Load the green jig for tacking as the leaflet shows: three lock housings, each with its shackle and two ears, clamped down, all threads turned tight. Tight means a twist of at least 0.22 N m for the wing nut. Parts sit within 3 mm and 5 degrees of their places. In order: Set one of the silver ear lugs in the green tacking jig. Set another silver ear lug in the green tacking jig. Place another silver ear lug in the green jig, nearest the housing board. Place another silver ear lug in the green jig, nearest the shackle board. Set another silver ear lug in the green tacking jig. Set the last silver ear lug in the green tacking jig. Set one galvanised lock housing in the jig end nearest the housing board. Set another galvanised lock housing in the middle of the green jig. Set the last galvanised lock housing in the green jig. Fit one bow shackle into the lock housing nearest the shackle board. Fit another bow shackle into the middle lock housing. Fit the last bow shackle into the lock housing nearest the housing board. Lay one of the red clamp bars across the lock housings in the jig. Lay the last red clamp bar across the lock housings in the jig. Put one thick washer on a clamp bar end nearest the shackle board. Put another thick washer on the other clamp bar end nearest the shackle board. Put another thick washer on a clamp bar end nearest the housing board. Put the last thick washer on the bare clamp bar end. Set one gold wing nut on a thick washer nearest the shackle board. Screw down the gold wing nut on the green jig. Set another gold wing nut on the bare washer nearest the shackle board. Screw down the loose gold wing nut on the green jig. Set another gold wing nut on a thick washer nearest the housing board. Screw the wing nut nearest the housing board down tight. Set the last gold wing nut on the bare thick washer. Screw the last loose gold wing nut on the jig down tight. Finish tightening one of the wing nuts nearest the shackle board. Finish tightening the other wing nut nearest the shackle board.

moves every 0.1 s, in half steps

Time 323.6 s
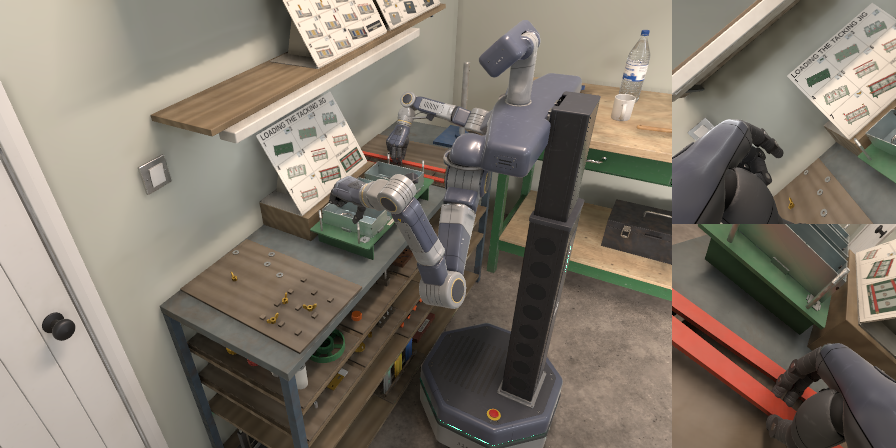C535 R551751717500600500444500417015t516533624i523563625m506562626r491540560l479540554e624706696 L493683531469588536558548434051t515498624i514408625m506456574r490460566l479461559e552721488

R502462499
R501458497
R501452494500502500500r499501499l500501499
R503446493500506500500
R502438492500512500500
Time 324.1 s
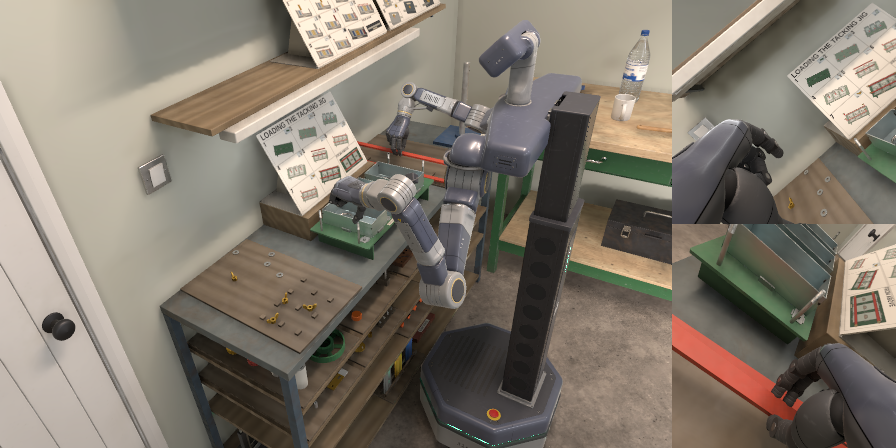C535 R551739716500600500442500419015t515533624i523562625m506562626r490541557l478541552e624703697 L493683531469588536558548434051t515498624i514408625m506456574r490460566l479461559e552721488

R499434488500516500500t501521492r500501499l500501499e513484508
R499436484500518500500e514486507
R499440481500518500500e512488507
R498444479498518501500e511490505
R497448478498518501500e509492503
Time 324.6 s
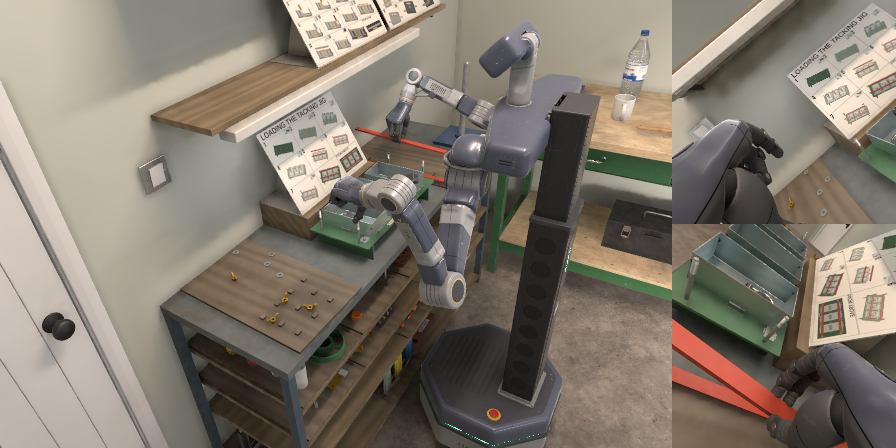C535 R550724712500600500430500429015t515533624i523562625m506562626r490542556l478542551e628700699 L494683531469588536558548434051t515498624i514408625m506456574r490460566l479461559e552721488

R496452476500518500500e507492503
R495458475500518500500
R495462472501518502500
R496464469501518502500
R495468467500518500500
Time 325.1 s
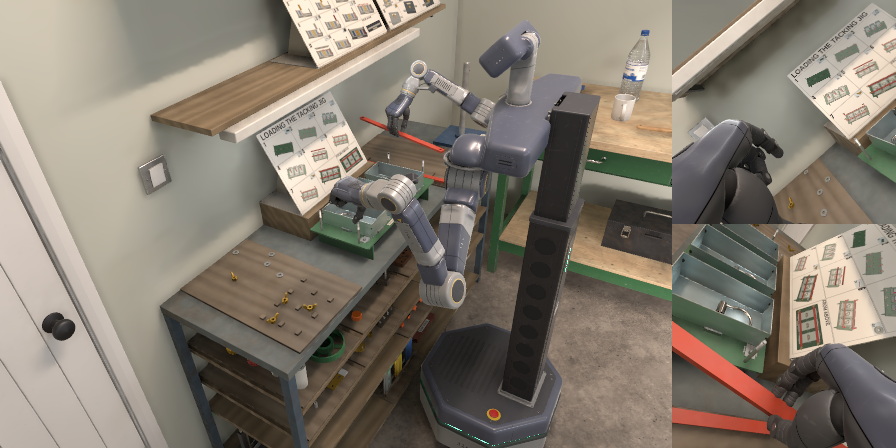C535 R549714706500600500419500441015t515533624i523562625m506562626r490542556l478542551e630700699 L493683531469588536558548434051t515498624i514408625m506456574r490460566l479461559e552721488

R492472467500518500500
R492476467500518500500
R492478467500518500500
R492480467498518501500
R493482464498516501500e501496502
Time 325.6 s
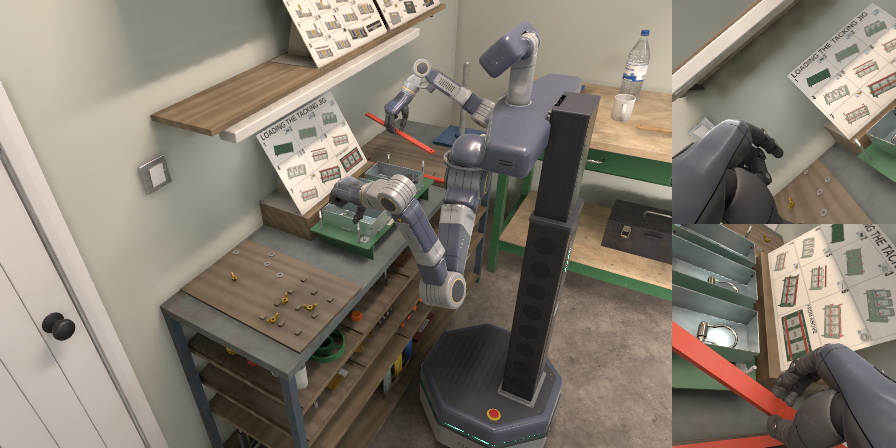C535 R546708697500600500410500457015t515533624i523562625m506562626r490542556l478542551e630700699 L493683531469588536558548434051t515498624i514408625m506456574r490460566l479461559e552721488

R493484464500516500500
R491486465500518500500
R489486466501518502500
R489488466501518502500
R489490466500518500500
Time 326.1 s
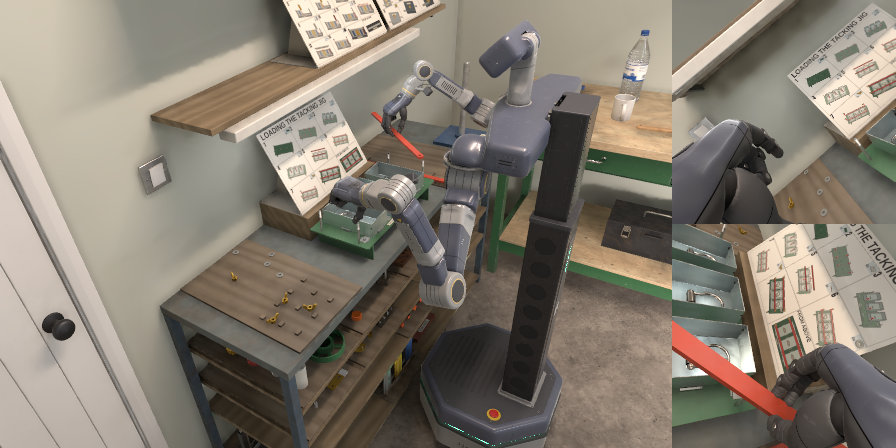C535 R543706688500600500404500473015t515533624i523562625m506562626r490542556l478542551e630699699 L493683531469588536558548434051t515498624i514408625m506456574r490460566l479461559e552721488

R489492466500518500500
R489492466500518500500
R489492466500518500500
R488492465500518500500
R486494466500518500500e485488503
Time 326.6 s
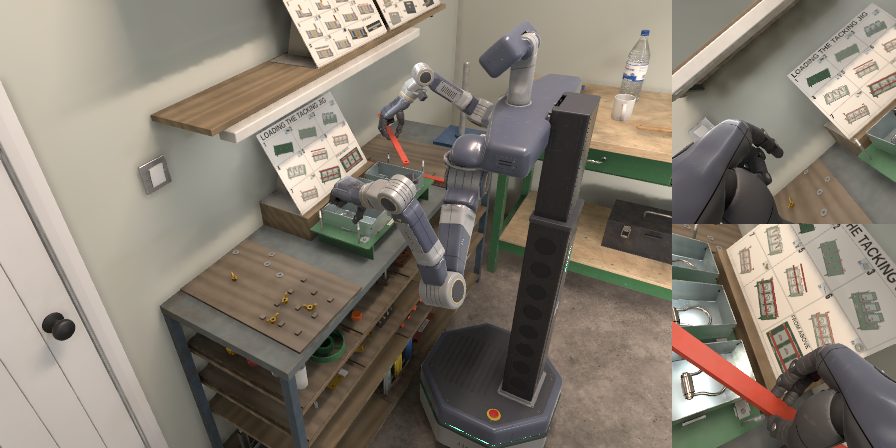C535 R539705678500600500401500489015t515533624i523562625m506562626r490542556l478542551e625698699 L493683531469588536558548434051t515498624i514408625m506456574r490460566l479461559e552721488

R488496467500518500500
R488494467501518502500
R485494467501518502500
R485496467500518500500
R483496468500518500500
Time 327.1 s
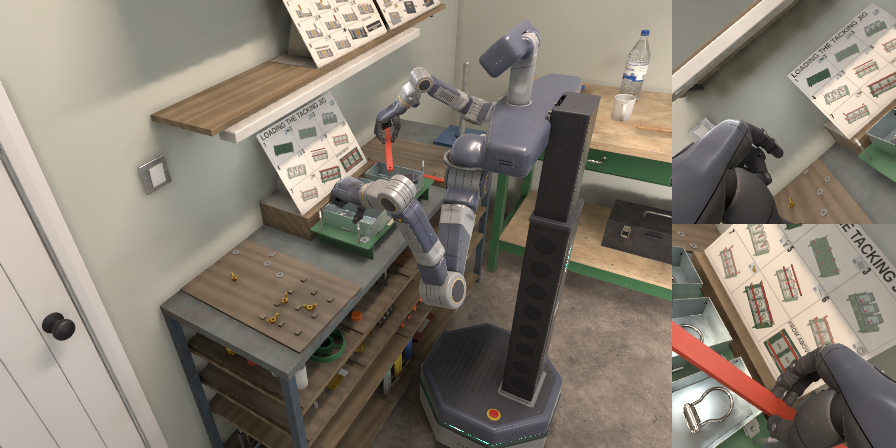C535 R535704671500600500400500505015t515533624i523562625m506562626r490542556l478542551e619695699 L493683531469588536558548434051t515498624i514408625m506456574r490460566l479461559e552721488

R483496468500518500500
R482494466500518500500
R480494467500518500500
R479496466501518502500e461482492
R478496467501518502500e460480491
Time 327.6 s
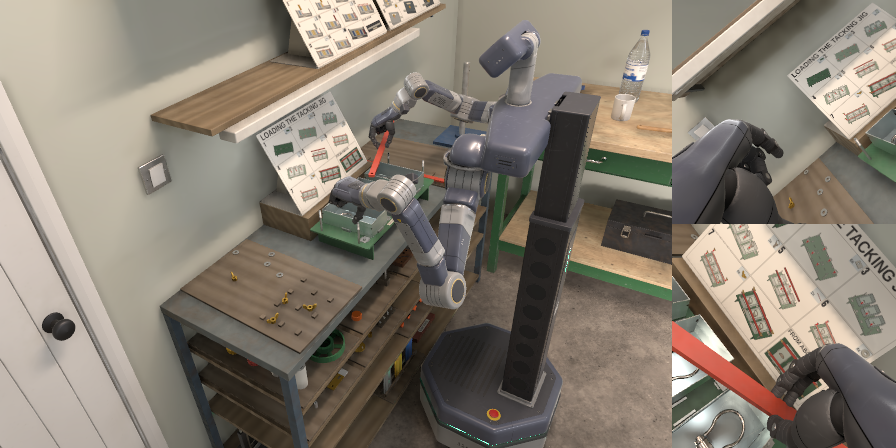C535 R528705661500600500403500524015t515533624i523562625m506562626r490542556l478542551e609692697 L493683531469588536558548434051t515498624i514408625m506456574r490460566l479461559e552721488

R478496467500518500500e454482485
R475496466500518500500e452484482
R474496465500516500500e452486479
R471496464500518500500e449484474
R468500464500518500500e445482469
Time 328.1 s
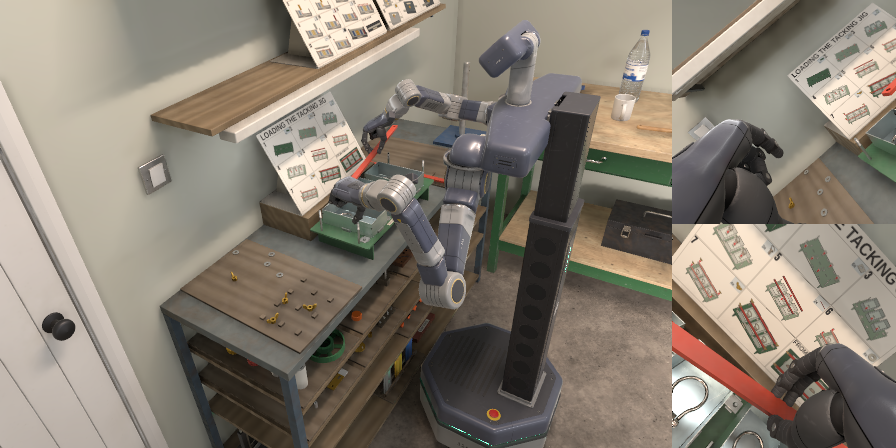C535 R520705651500600500408500540015t515533624i523562625m506562626r490542556l478542551e595687692 L493683531469588536558548434051t515498624i514408625m506456574r490460566l479461559e552721488

R464500461501518502500e445484465
R461502461501518502500e448488463
R459506460500516500500e446486457
R460512462500514500500e452490458
R463516467501512502500e464500464
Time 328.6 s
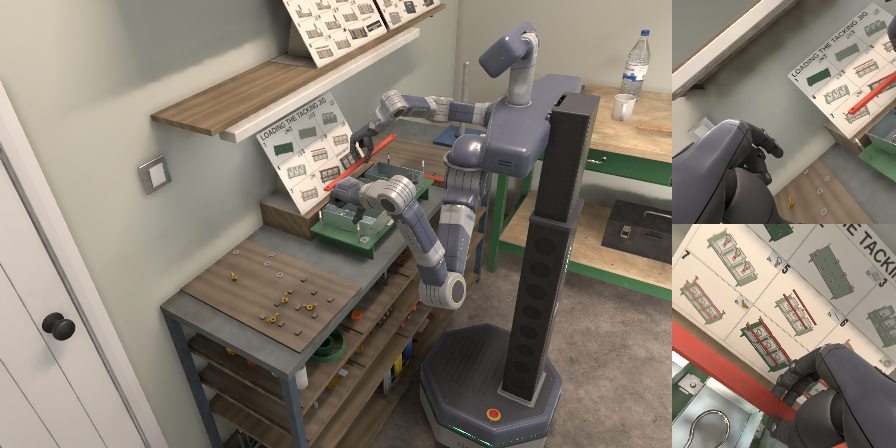C535 R509708641500600500416500554015t515533624i523562625m506562626r490542556l478542551e581684681 L493683531469588536558548434051t515498624i514408625m506456574r490460566l479461559e552721488

R472520476501508502500e473502470
R483526485e485508481
R492526491i498489496r500501499e497516492
R499524498e501514497
R503516501e503510501
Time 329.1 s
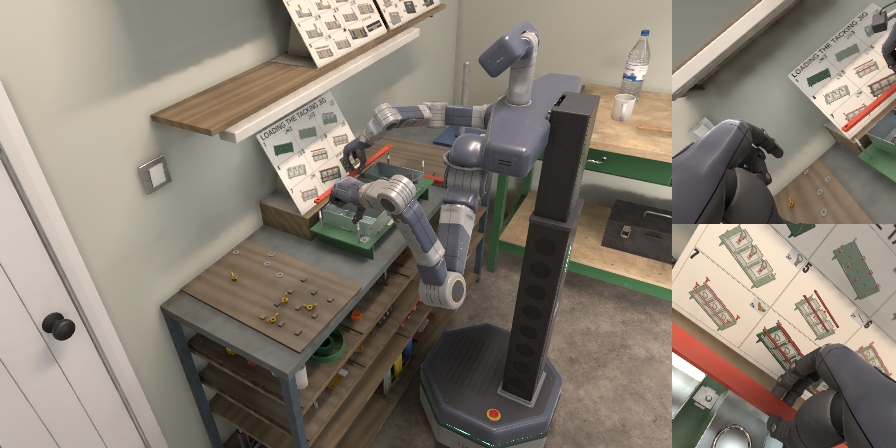C535 R504716637500600501418500557015t515533624i523562625m506562626r490543556l478542551e578687677 L493683531469588536558548434051t515498624i514408625m506456574r490460566l479461559e552721488

Re500502500
hold
hold
hold
hold
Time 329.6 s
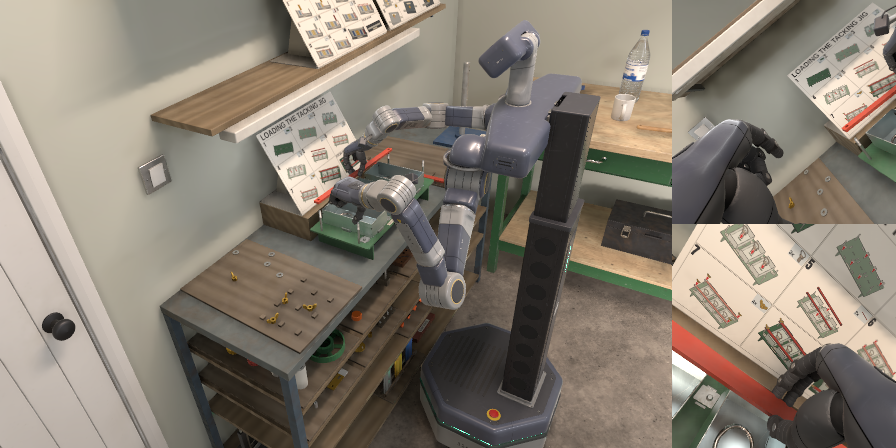C535 R504717637500600501417499557015t515533624i523562625m506562626r490543555l478542551e578687677 L493683531469588536558548434051t515498624i514408625m506456574r490460566l479461559e552721488

hold
hold
R506494501
hold
hold
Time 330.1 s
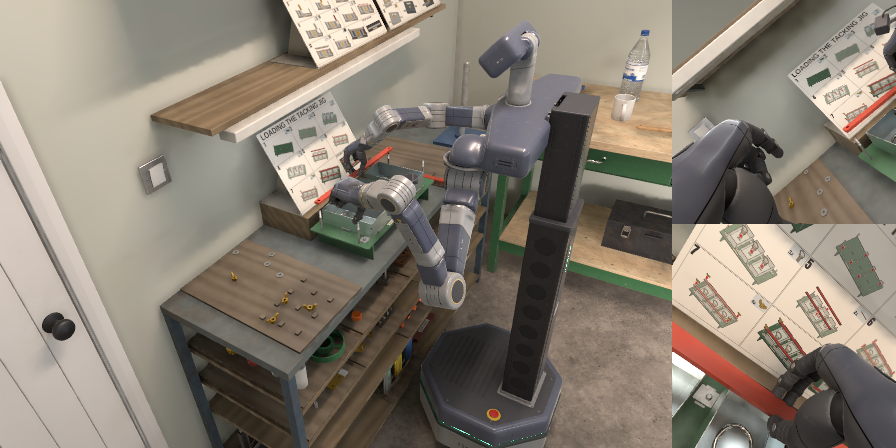C535 R504716637500600501417499556015t515533624i523562625m506562626r490543555l478542551e578687677 L493683531469588536558548434051t515498624i514408625m506456574r490460566l479461559e552721488

hold
hold
Lt500503500i500496500
Lt500508500i500491500
Lt500512499i501488499
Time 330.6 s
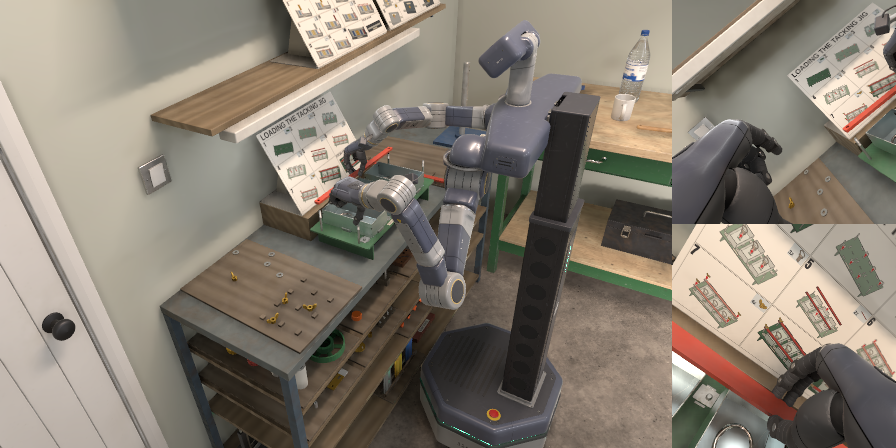C535 R504716637500600501417499556015t515533624i523562625m506562626r490543555l478542551e578687677 L493683531469588536558548434061t515504624i514400625m506456574r490460566l479461559e552721488

Lt500510498i501491498
hold
Li500498499
Lt500501500
hold
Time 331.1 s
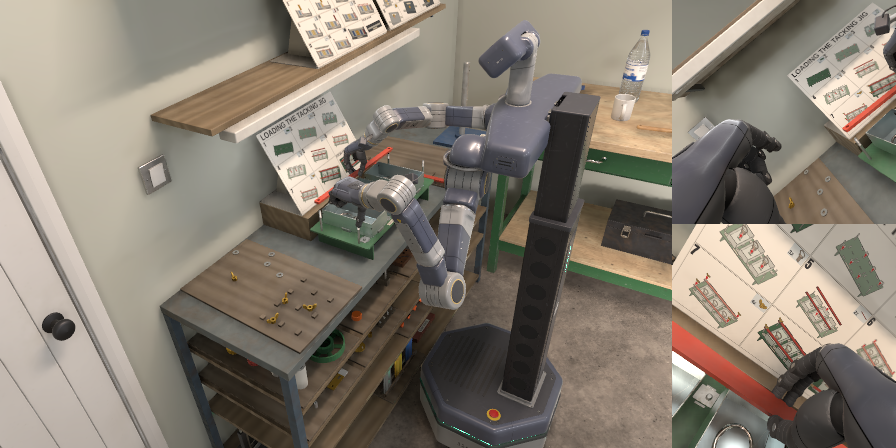C535 R504716637500600501417499556015t515533624i523562625m506562626r490543555l478542551e578687677 L493683531469588536558548434070t515512623i515398625m506456574r490460566l479461559e552721488

hold
hold
hold
hold
hold
L497498517t500487501i500507500
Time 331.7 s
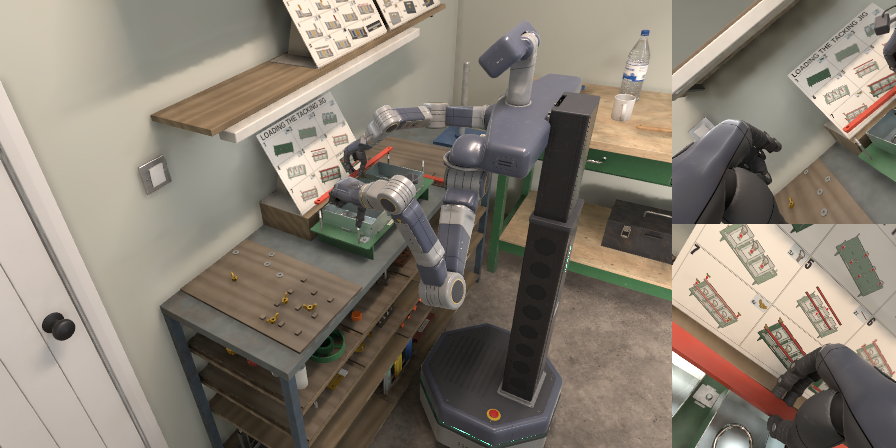C535 R504716637500600501417499556015t515533624i523562625m506562626r490543555l478542551e578687677 L493683531469588536558548434070t515512623i515399625m506456574r490460566l479461559e552721488

L490498536499500498500t500483501i500511500
L483500560495496496500t500484501i500511500
L475500577490494492500t500486501i500511500
L469500593488492489500t500486500i500512500
L466502600483488485500t500488500i500512500e425438503
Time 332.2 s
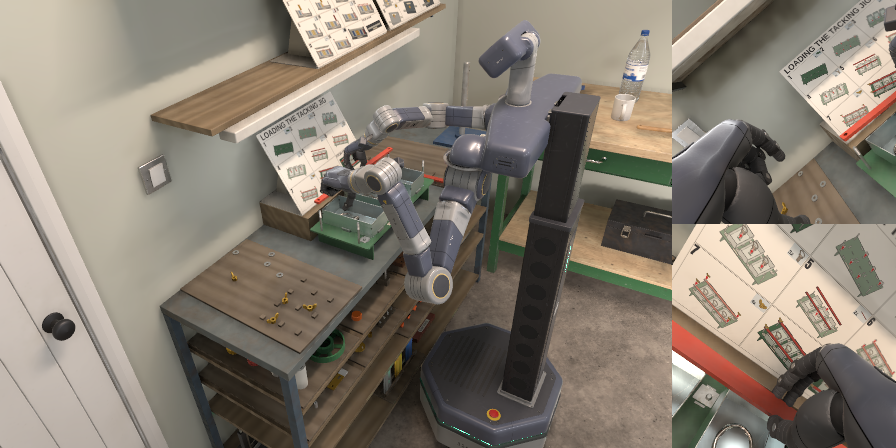C535 R504716637500600501417499556015t515533624i523562625m506562626r490543555l478542551e578687677 L487684548473592529563540433037t515488625i515416626m506456574r490460566l479461559e541715489

L466506603482486483500t500501500i500502500e415424514
L465510601480484482500t500497500i500505500m500500499r500500499e409422530
L465516601481484479500t500499500m500500501r499500500e410426549
L465524601481486479500t500497500i500505500e417432563
L467534597484486480500t500498500i500503500m500500501
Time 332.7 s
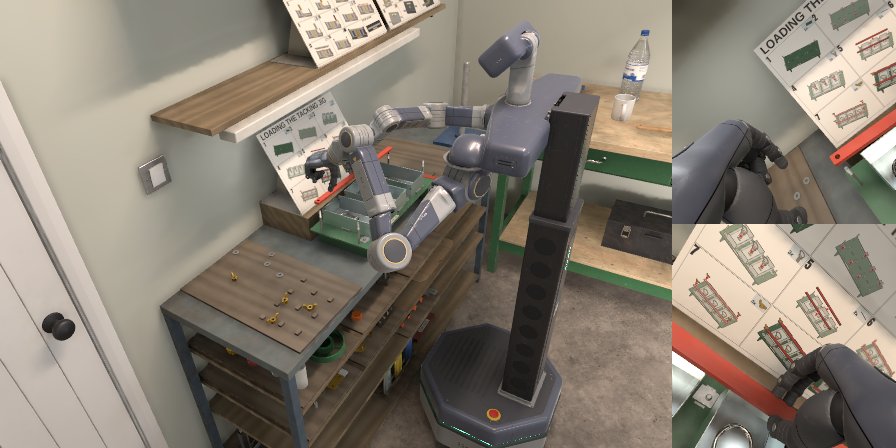C535 R504716637500600501417499556015t515533624i523562625m506562626r490543555l478542551e578687677 L477689575489599509577514437028t515483625i515425626m506457574r490460566l478461559e518695499

L470546588486488483500t501492499i501508499m500500498r500500498l500500499
L475560567489490488500t500498500i500503500m500500499r501500500l501500500
L485566546493494490500i499498500
L494560523497496495500i499496500m500500501r500500501
Rt501521492i499490496 L500544507e506520501
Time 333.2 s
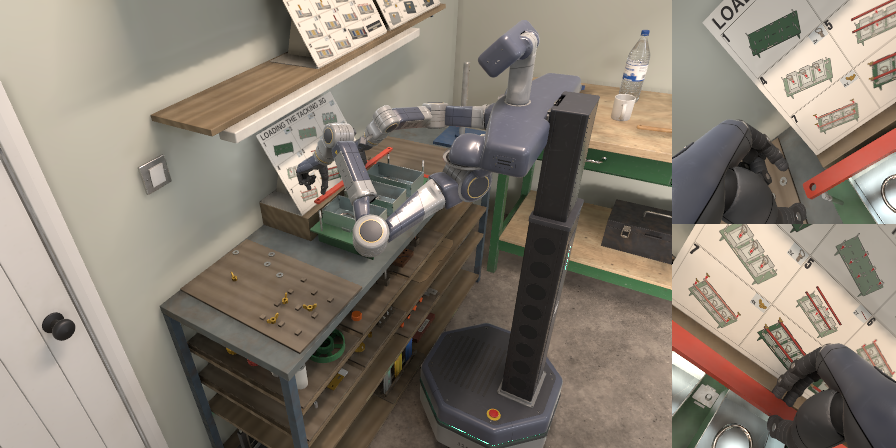C535 R504717637500600501417500556015t515533624i523562625m506562626r490543555l478542551e578687677 L471704591500600500582500443024t515480625i515426625m506457574r490460566l479461559e510695512

L504522499
hold
hold
L503498501
L503500501
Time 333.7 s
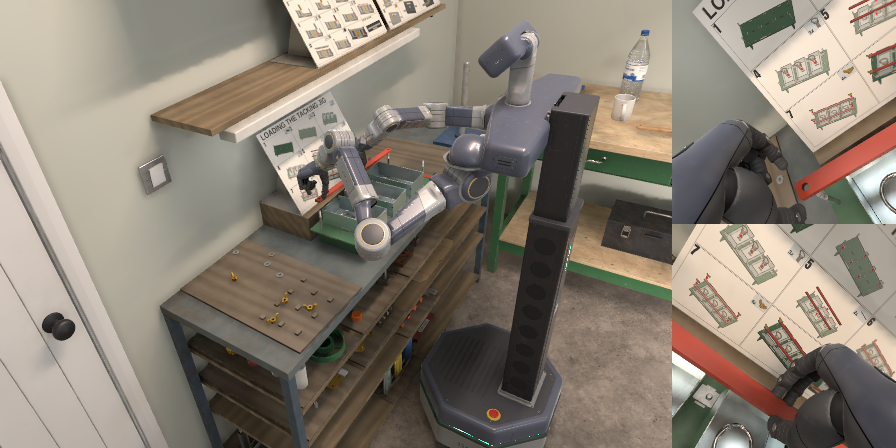C535 R504716637500600501417499556015t514533624i523562625m506562626r490543555l478542551e578687677 L471707590500600500582500443024t515481625i515426625m506457574r490460566l479461559e511696511

L507510503
L509520503
L507524503
L506524501
L504514499
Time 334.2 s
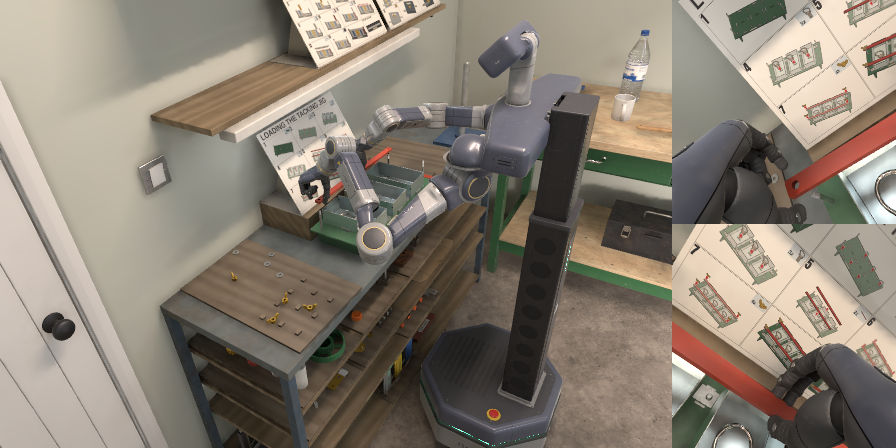C535 R504716637500600501417499556015t514533624i523562625m506562626r490543555l478542551e578687677 L472712591500600500582500443024t515481625i515426625m506457574r490460566l479461559e512700510

hold
L503498501
hold
Lt500494500i500503500
Li500504500
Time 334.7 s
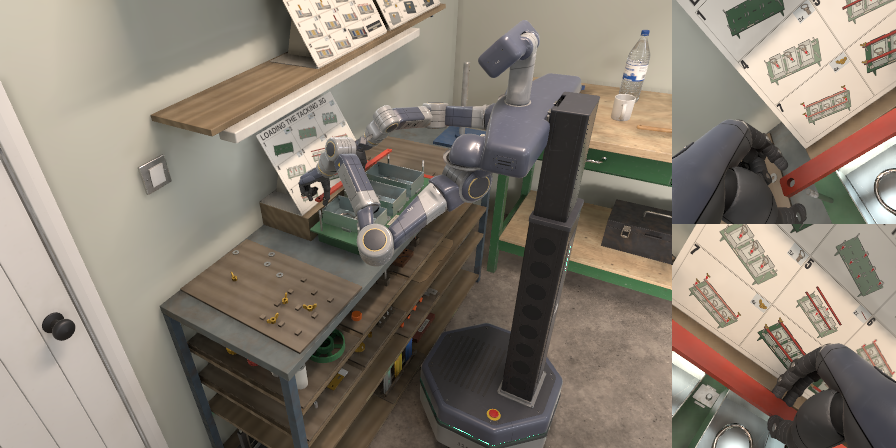C535 R504716637500600501417499556015t514533624i523562625m506562626r490543555l478542551e578687677 L472713591500600500582500443023t515479625i515426625m506457574r490460566l479461559e513700510

L504498499502500499500t500494500i500504500
Lt500495500i500504500
L503498501500500500500t500495500i500504500
Lt500495500i500504500
Lt500495500i500504500
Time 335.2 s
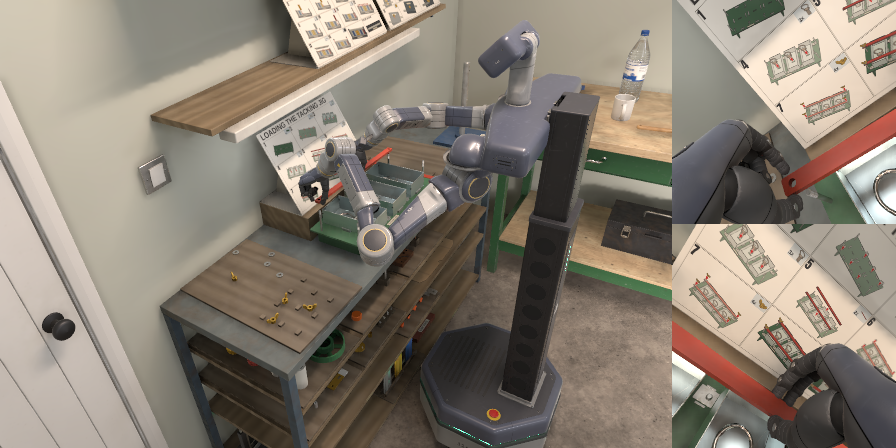C535 R504716637500600501417499556015t514533624i523562625m506562626r490543555l478542551e578687677 L472713591500600500582500443011t515471625i515432625m506457574r490460566l479461559e513701510

Lt500496500i500504500
Lt500495500i500504500
Lt500500499i500505500
Lt501493497i501506498m500500499r500500499
Lt501485495i502513496m500500497r500500497l500500498
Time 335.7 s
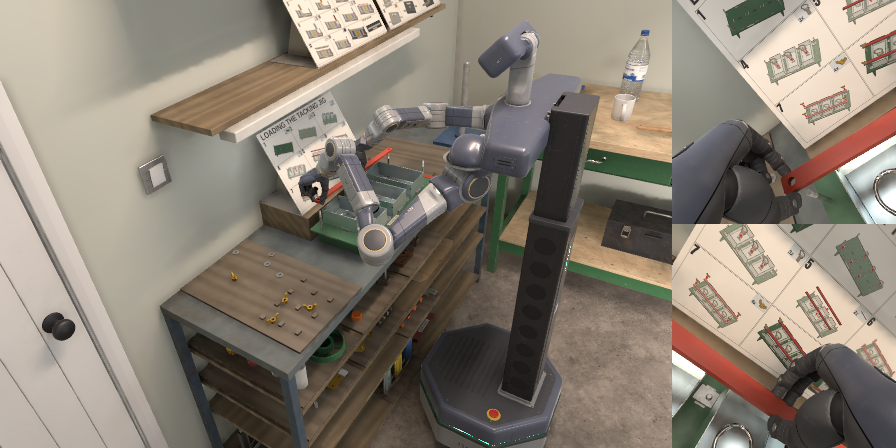C535 R504716637500600501418499557015t514533624i523562625m506562626r490543555l478542551e578687677 L472713591500600500582500443007t515468624i515437626m506457574r490460566l479461559e513701510

Lt502478492i503517493
Lt502480493m500500497r500500497l501500497
Li503518494m500500497r500500497
Ri499490497m500487494 Lm500500497r500500497l501499497
Lm500500497r500500497
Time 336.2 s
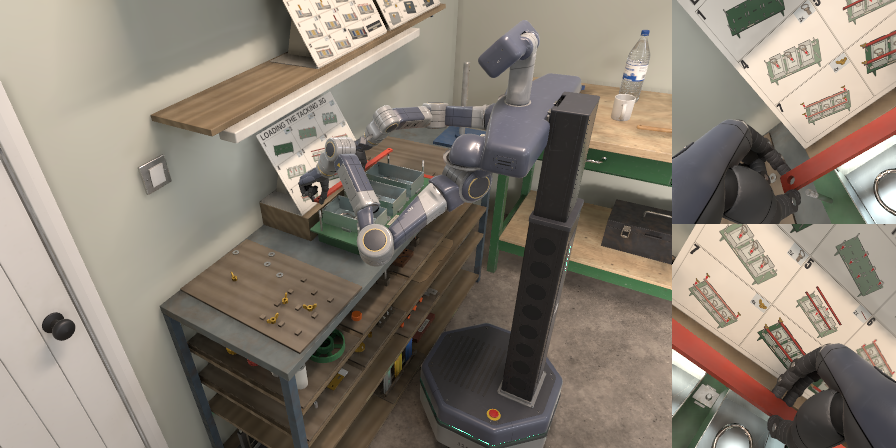C535 R504716637500600501418500557015t514533624i523562625m506562626r490543555l478542551e578687677 L472713591500600500582500443005t515466624i516437625m507456569r490460561l479461555e513701510

hold
R502496499 L504500499m500500497r500499497l500500498
R502498499 L504504499
R503502498502500499500 L504510499m500500497l500499498
R503504498503498498500 L506514498
